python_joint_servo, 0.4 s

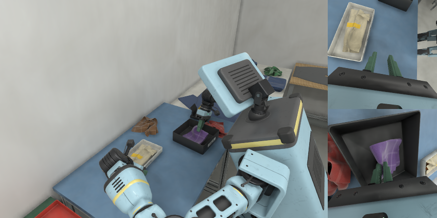R joints 110 58 -75 123 97 -75 -110, 442 -169 58, 5 42 -91, 10 90 42, 7. L joints 127 74 -86 97 130 -83 -66, 479 340 141, 0 -64 -76, -100 0 0, 32. Torso joints 362. Base. Camera 37 838 821, 47 -72 -50, -84 -54 -1
right.servo_j([1.912, 1.005, -1.302, 2.143, 1.690, -1.305, -1.914])
right.gripper.move(0.007)
left.servo_j([2.209, 1.298, -1.506, 1.694, 2.264, -1.452, -1.155])
left.gripper.move(0.032)
torso.move(0.362)
base.move(0.000, 0.000, 0.000)

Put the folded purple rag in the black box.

right.servo_j([1.868, 1.039, -1.312, 2.147, 1.665, -1.273, -1.955])
right.gripper.move(0.002)
